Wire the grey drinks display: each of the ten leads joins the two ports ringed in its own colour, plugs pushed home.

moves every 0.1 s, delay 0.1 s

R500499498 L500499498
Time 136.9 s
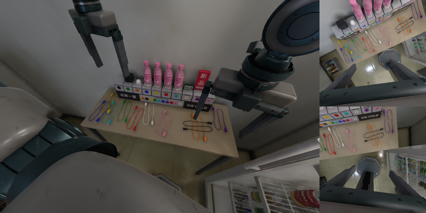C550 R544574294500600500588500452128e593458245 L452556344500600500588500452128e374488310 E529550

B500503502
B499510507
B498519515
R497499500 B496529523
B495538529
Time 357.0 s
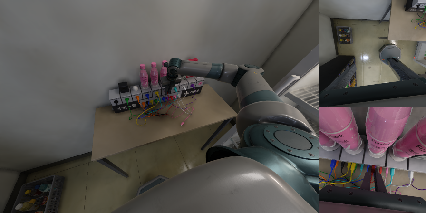C549 R512638405491595529595500532012e598571357 L353546256509599491588497548128e359491179 E473550

hold
hold
hold
hold
R500498498500500500515
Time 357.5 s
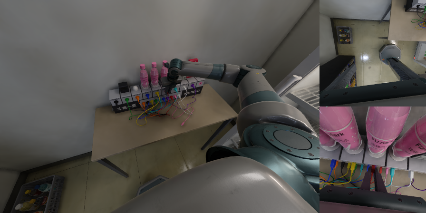C549 R512638404490595531595500532012e600571355 L353546255508599491588497548128e359491177 E473550

hold
hold
R501499499
R502495497
R504486492
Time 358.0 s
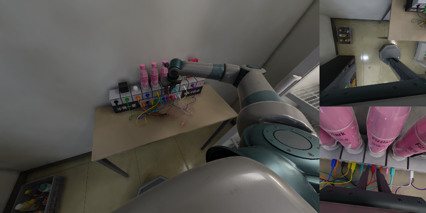C549 R512637403490595531595500532027e600570356 L353546255509599491588497548128e359491177 E473550

R508476479500496500500
R515471461500489500500
R522476446500478500500
R528487437500465500500e554482466
R531498435499454500500e558481459
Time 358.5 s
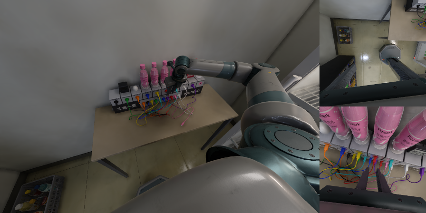C549 R517629391485594530589500545027e608566352 L353546255509599491588497548128e360491177 E473550

R531506437499447500500
R529510441499444500500
R527511446499443500500
R525511453499443500500
R523513459499443500500
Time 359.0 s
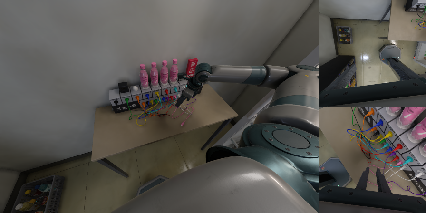C549 R529632367470595511534500594027e628560335 L353546255509599491588497548128e359491178 E473550

R520515467500443501500
R518517474500443501500
R516522480500443501500
R515529484500444500500
R513537488500451500500e484514517
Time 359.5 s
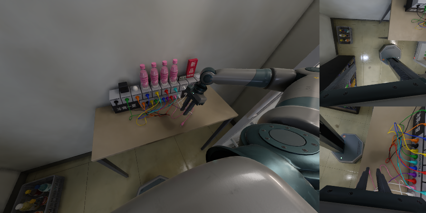C549 R536638356470595488463500593027e633559330 L353546255509599491588497548128e359491178 E473550

R510542492500463500500
R506540495500476500500
R504533497501487500500
R502522498501494500500
R501512499
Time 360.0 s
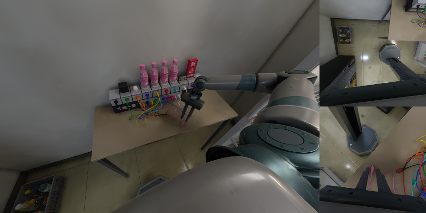C549 R540654353479594474422500563027e628565335 L353546255508599491588497548128e359491178 E473550

R501505500500499500500
R500502499
hold
hold
hold
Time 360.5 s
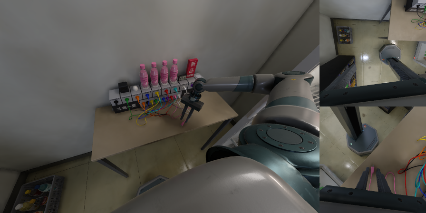C549 R540657353480594474421500562027e627566336 L353546255509599491588497548128e359491178 E473550

R501505499501501500500
R501512499
R502520499500502500500
R501524500500502500500
R501523500
R501517500
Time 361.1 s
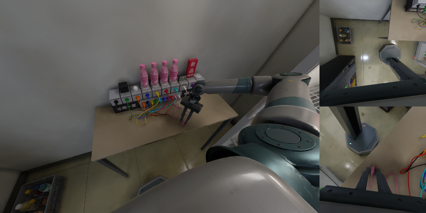C549 R540661353479594475422500563027e626568336 L353546255508599491588497548128e359491178 E473550

R501510499
R501505499
hold
hold
hold
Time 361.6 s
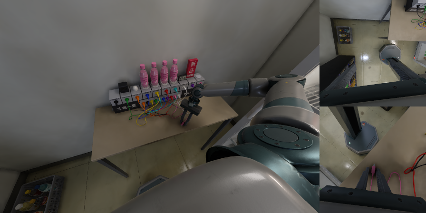C549 R540667353479594475423500564027e625570337 L353546255508599491588497548128e359491178 E473550

R500499499500500500473
hold
R500499499
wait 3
R501488500500501500500
R503475501500503500500
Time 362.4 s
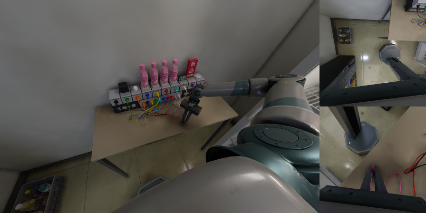C549 R540667353479594475423500564012e625570337 L353546255508599491588497548128e359491178 E473550

R509456504500509500500
R518443507500517500500
R529440514500530500500
R540444521500542500500
R547454528500550500500
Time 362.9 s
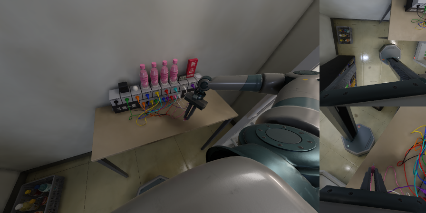C549 R545651355475595479435500576012e633561330 L353546255509599491588497548128e359491177 E473550

R551462532500554500500
R551470538500556501500
R550475545500557501500
R548482553500557500500
R545487561500556500500
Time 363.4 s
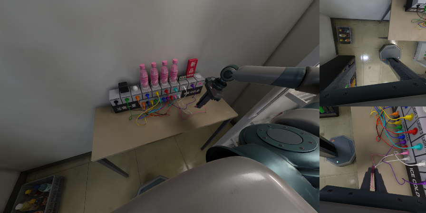C549 R564635370467594502505500600012e645548312 L353546255508599491588497548128e359491178 E473550

R542492568500554500500
R539496572501553500500
R535500574501551499500
R530503574501547499500
R520507570501539499500
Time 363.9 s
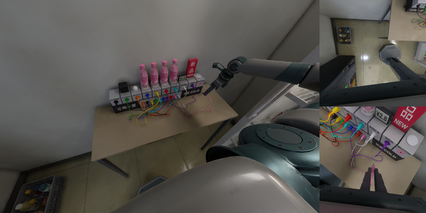C549 R580632395475595521568501573012e644549314 L353546256508599491588497548128e359491178 E473550

R509511563501530499500e473520542
R500512549501519499500e474516536
R496510534501511499500e479512527
R495506520
R497504509
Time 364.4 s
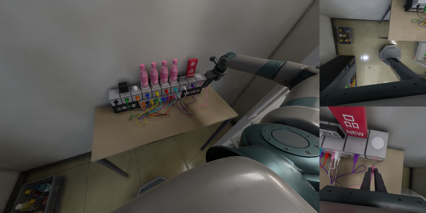C549 R586636422489595530594501533012e635556328 L353546255508599491588497548128e359491177 E473550

R498501503
hold
hold
hold
hold
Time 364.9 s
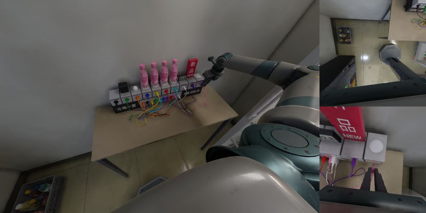C549 R585638425490595531595500532012e633558330 L353546255508599491588497548128e359491178 E473550

hold
R499498499
hold
hold
hold
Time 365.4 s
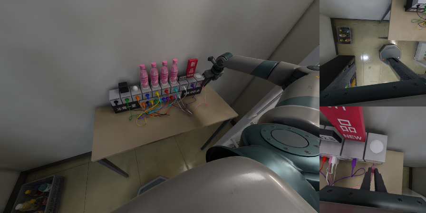C549 R585638425490595531595500532012e633558330 L353546255508599491588497548128e359491178 E473550

R499499500
R498499501
R498499503
R498498504
R497498506
R497498508
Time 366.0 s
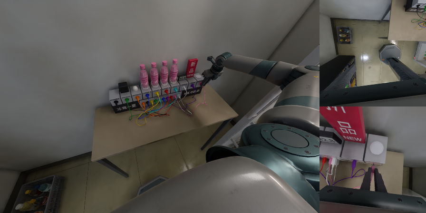C549 R584638426490595531595500532012e632558331 L353546255508599491588497548128e359491178 E473550

R495498511
R495498512
R495498512
R496499510
hold
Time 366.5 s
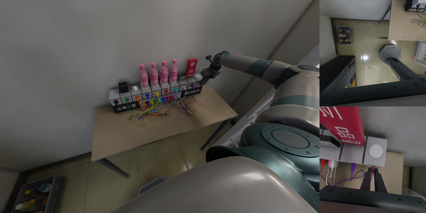C549 R583638429490595529595500531012e629560335 L353546256508599491588497548128e359491178 E473550

hold
hold
R499498503
R500498498
R500498497
hold
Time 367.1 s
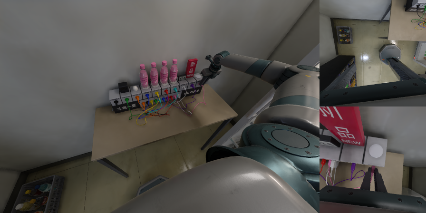C549 R583638429490595529595500531012e629560335 L353546256508599491588497548128e359491179 E473550

R499498498
hold
hold
hold
R499498498500500500515
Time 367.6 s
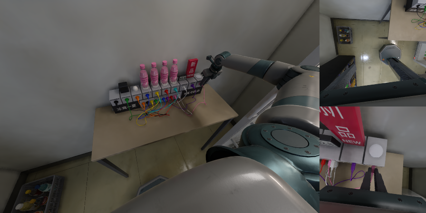C549 R584638428490595531595500531012e630559333 L353546255508599491588497548128e359491177 E473550

hold
hold
hold
R501495497
R503487492
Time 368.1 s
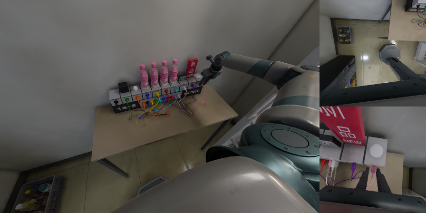C549 R583637428490595531595500531027e630559333 L353546255508599491588497548128e359491177 E473550

R498478482
R487471468501500500500
R474472458
R462478452
R455485451500500501500
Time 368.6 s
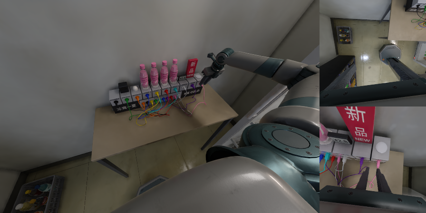C549 R580630420490594531595499531027e635556328 L353546255508599491588497548128e359491177 E473550

R451490451
R449493452
R447494454
R446494455
R445494456500500500500e484504521
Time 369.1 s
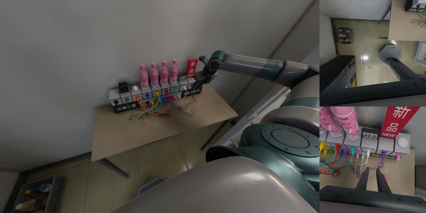C549 R559625398490594532595500531027e636555327 L353546255508599491588497548128e359491178 E473550

R444494457e480506525
R443493459
R445494461500499501500
R449494465
R458495471
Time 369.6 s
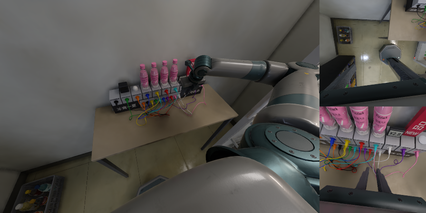C549 R538623383490594533595499531027e627558338 L353546255508599491588497548128e359491178 E473550

R469496478
R480497485500500500500
R489498491
R495499495
hold
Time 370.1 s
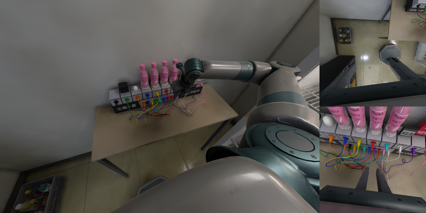C549 R525622374489594533595500532027e617562346 L353546255509599491588497548128e359491178 E473550

hold
hold
hold
hold
hold
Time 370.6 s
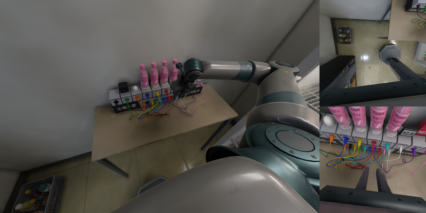C549 R525622374489594533595500532027e617562346 L353546255509599491588497548128e359491178 E473550

hold
hold
hold
hold
hold
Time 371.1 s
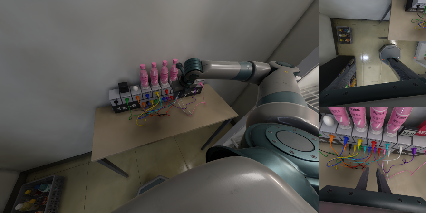C549 R525622374489594533595500532027e617562346 L353546255509599491588497548128e359491178 E473550

done
